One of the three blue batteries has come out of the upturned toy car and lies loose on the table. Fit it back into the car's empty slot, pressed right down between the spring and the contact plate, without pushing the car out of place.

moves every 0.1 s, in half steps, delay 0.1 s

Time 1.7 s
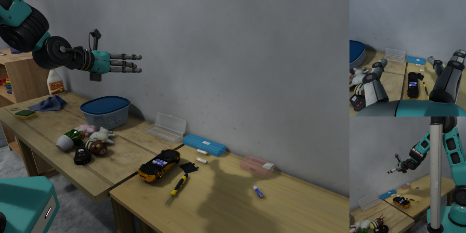C524 R462550451560537571580471448080t500451622i519586609m500545623r481586609

R589568466439470455500t500506500m500489500
R590568468438468458500t500508500m500488500
R590568468439466459500t500509500m500489500
R589570466440462461500t500509500m500495500
R589570466441460463500t500508500m500495500
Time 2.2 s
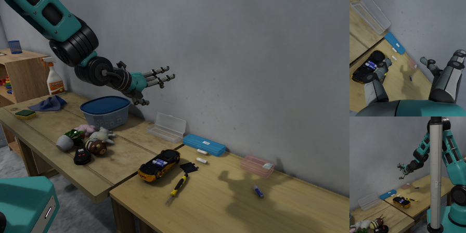C524 R486569441558553562566425502057t500459622i519586609m500530623r481586609

R589568466441458463500t500508500
R589568466443456466500t500507500
R589570466444452468500t500504500
R589570466446450471500t500505500
R589568466447448473500t500501500m500498500
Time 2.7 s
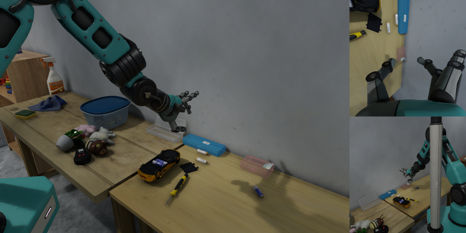C524 R511589432553566553526428564043t500468622i519586609m500525623r481586609

R589568466450446474500t500506499i500499501m500491498r500499501
R590570468454444476500t500502500i500500499m500501500r500500499
R590570468456442480500t500503499m500502500
R589568466457440481500
R591568465459438482500t500501500
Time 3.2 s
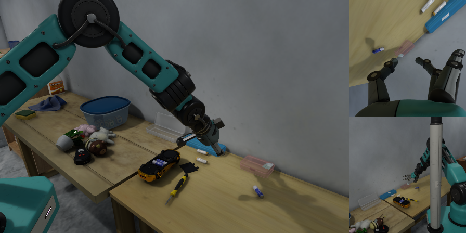C524 R535608422543578545472464589036t500472622i519584610m500523623r481584610

R589568466463438485500i500502498r500502498
R582562470470440488500i500502498r500502498
R572554476478446490500i500502498r500502498
R558540480484458493500i500502498r500502498
R540528486489470497500i500504496r500504496
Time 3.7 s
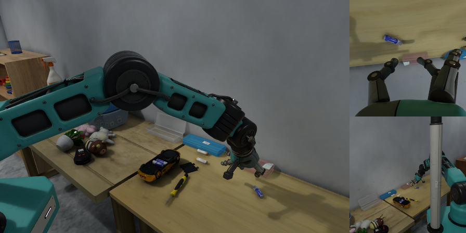C524 R557626413529587540424496565037t500473622i519582612m500525623r481582612

R521514492495484499500
R506504499499496498500
hold
hold
hold
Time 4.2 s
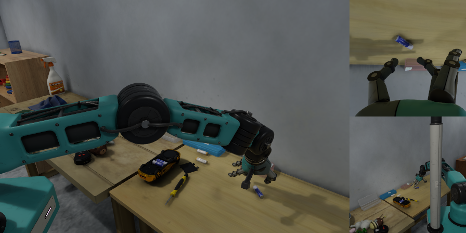C524 R562630411525588540416500553037t500473622i519582612m500525623r481582612

hold
R503520501t500501500
R503540501
R501548502
R501542502
R500536500
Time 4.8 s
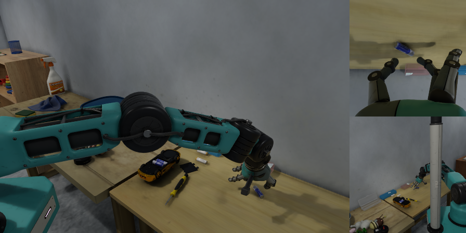C524 R563636412525588540416500554037t500474622i519582612m500525623r481582612

R500524500
R500512500
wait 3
R498502501t500501500m500499500
Rt500504500m500495500
hold
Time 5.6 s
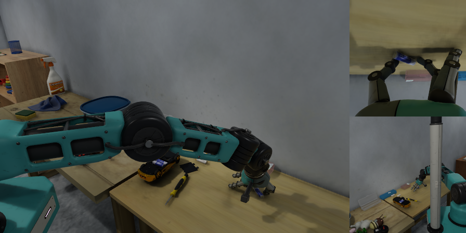C524 R563641412525588539416500554036t500474622i519582612m500525623r481582612

Rt500505500
Rt500505500m500496500
Rm500496500
Rt500505500m500496500
Rt500505500m500496500
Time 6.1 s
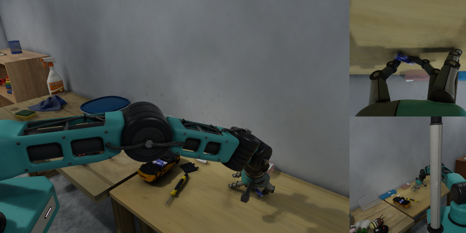C524 R563641412525588540416500554026t500478622i519582612m500519623r481582612

Rt500505500m500496500
Rt500505500m500496500
Rt500505500m500496500
Rt500505500m500495500
Rt500506500
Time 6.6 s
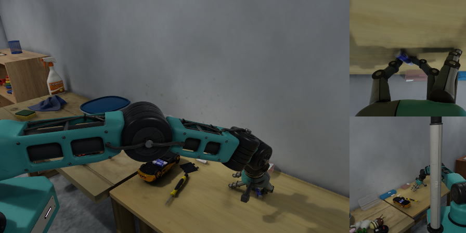C524 R563641412525588540416500554017t500483622i519582612m500514623r481582612

Rt500502500m500499500
Rt500504498i500503497m500495498r500503497
Rt500507497i500501500m500489495r500501500
R497502499i500497502r500497502
R492494498t500507497i500496503r500496503
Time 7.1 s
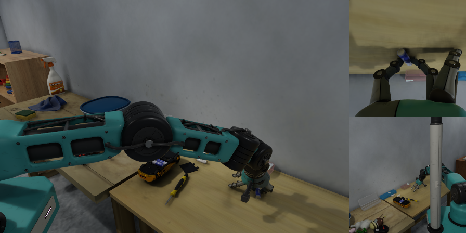C524 R563641412525588540416500554011t500485622i519582612m500511623r481582612

R482488492i500495504m500491497r500495504
R466488485t500505499i500494504m500495499r500494504
R450494478t500503499i500497502m500497499r500497502
R436498475i500501499r500501499
R432500471i500501499m500496498r500501499
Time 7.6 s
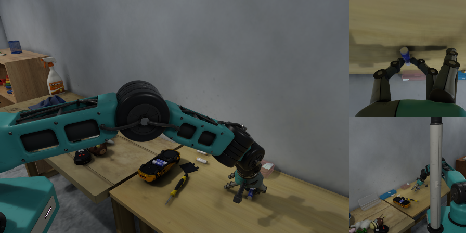C524 R556640409525588540416500554010t500486621i519575617m500511623r481575617

R437500472m500497499
R447502478m500498500
R464508486t500500501i500510492m500501502r500510492
R482514492t500502501m500499502
R494510497m500498501
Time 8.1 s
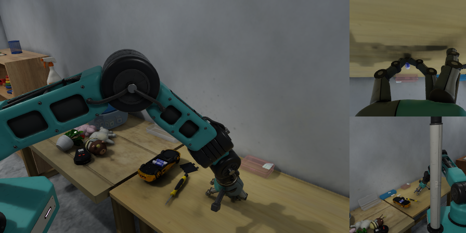C524 R541640403525588540416500554004t500489620i519578615m500507622r481578615

Rt500503501m500496501
Rt500504501m500496500
Rt500504500
R498502501t500505500
Rt500503499m500495498
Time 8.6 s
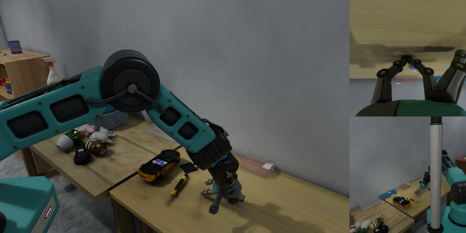C524 R540641402525588540416500554000t500491622i519586608m500504624r481586608

Rt500506497i500497503m500490495r500497503
Rt500507496i500495504m500488494r500495504
Rt500506497i500495504m500489495r500495504
Rt500503499i500495504m500494498r500495504
R501490502t500500499i500498502m500497498r500498502
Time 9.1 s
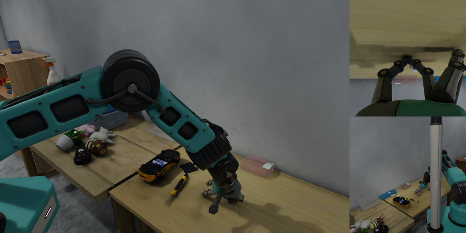C524 R540641402525588540416500554000t500493621i519582612m500503623r481582612

R502470503498500501500t500494500i500502499m500506500r500502499
R506460518490500506500t500488500i500505496m500514500r500505496
R510464536477502516500t500487500i500505496m500516500r500505496
R514472552468504521500t500490500
R518484559463506524500t500495500i500502498m500506500r500502498
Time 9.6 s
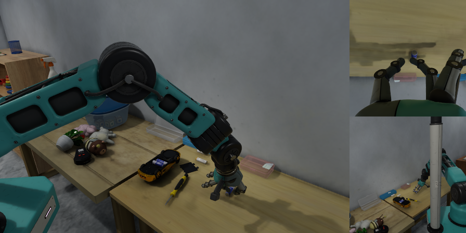C524 R541634406520593532416499554014t500485622i519584610m500513623r481584610

R515494554467506522500
R510498541474504515500
R505498525484502509500
hold
hold
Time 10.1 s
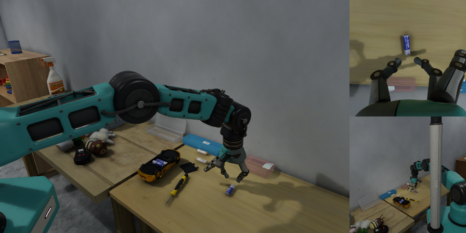C524 R544632418504600506418500558024t500480622i519586609m500519623r481586609

R500502500
R499516498
R499530498
R499536498
R502534499
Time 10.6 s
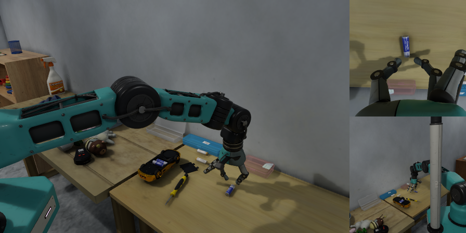C524 R544635418504600506418500558024t500480622i519586608m500519623r481586608

R502528499
R500518500
hold
R500504500
hold
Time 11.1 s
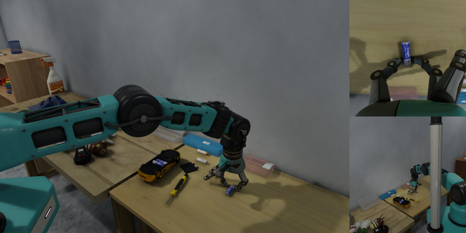C524 R544641417504600506418500558024t500480622i519586608m500519623r481586608

hold
R498502501
Rt500501500m500499500
Rt500504500m500496500
R500500500m500496500
Rt500504500m500496500
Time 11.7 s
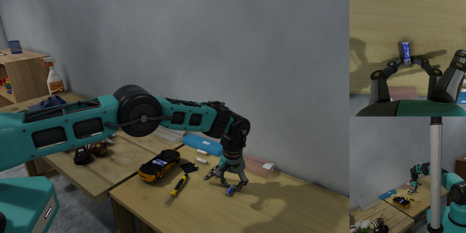C524 R544641418504600506418500558023t500480621i519586608m500518623r481586608

Rt500504500m500496500
Rt500504500m500496500
Rt500504500m500496500
Rt500504500m500496500
Rt500501500m500499500
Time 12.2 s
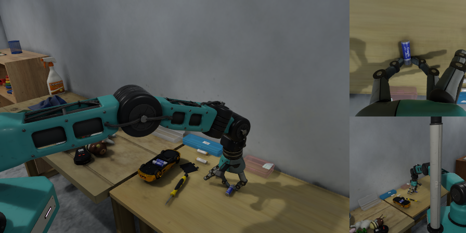C524 R544641417504600506418500558013t500485622i519586608m500513623r481586608

Rt500503499i500499501m500494498r500499501
Rt500507497i500495504m500488495r500495504
Rt500509496m500485493
R500500500t500509496i500495504r500495504
R500490500t500510496i500495504m500486494r500495504
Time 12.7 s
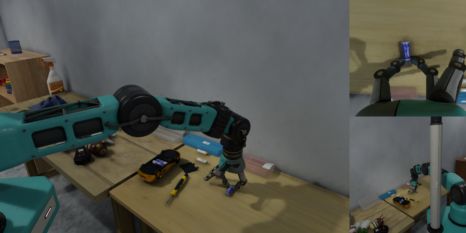C524 R544641417504600506418500558010t500486621i519583611m500511623r481583611

R497476499i500495504r500495504
R492458502i500494504r500494504
R485444506500502500500i500494504r500494504
R474438511505512493500i500494504r500494504
R461436513514524485500i500494503r500494503
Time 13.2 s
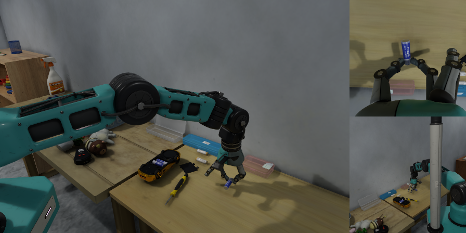C524 R542633418504600506419500558009t500487621i519576616m500511623r481576616

R451438515522534478500i500494503r500494503
R443448517529542474500
R438456518534546475500i500495502r500495502
R439462515538548478500
R437470519537548480500
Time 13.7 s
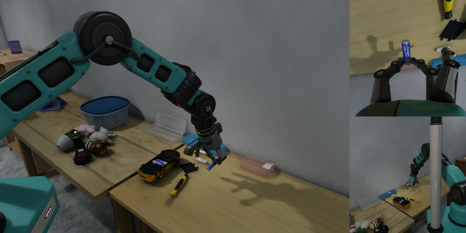C524 R529618423529593522442499582009t500487621i519568620m500511623r481568620

R432474522536550486500
R426480525529556494500
R424488528522560501500
R425500530511560507500
R429508530500562512500
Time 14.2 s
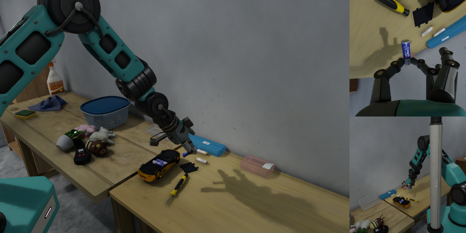C524 R511611429552582525488477597009t500487621i519565621m500511623r481565621

R433516528490562515500
R436522529486560515500
R441528525485554511500
R446528522487546505500
R455530517489534502500
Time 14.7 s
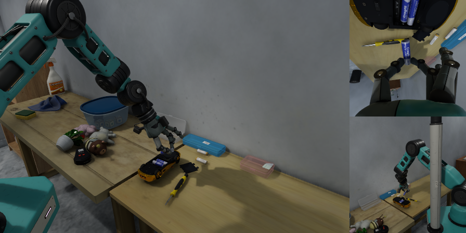C524 R493616436548587491543486589009t500487621i519565621m500511623r481565621

R466530513493520500500
R482520508496510500500
R493508504
hold
hold
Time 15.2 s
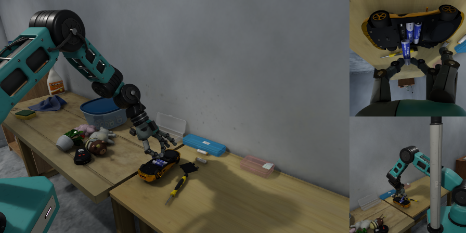C524 R485621439544587477559492580009t500487621i519565621m500511623r481565621

R501520497
R500536496503500501500
R498534497
R499524498
R498518501501498502500
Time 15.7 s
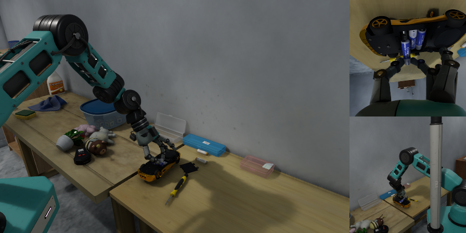C524 R485627439544587478559491580009t500487621i519565621m500511623r481565621

R498512501
R498506501501500502500
hold
hold
Rt500507497m500489496
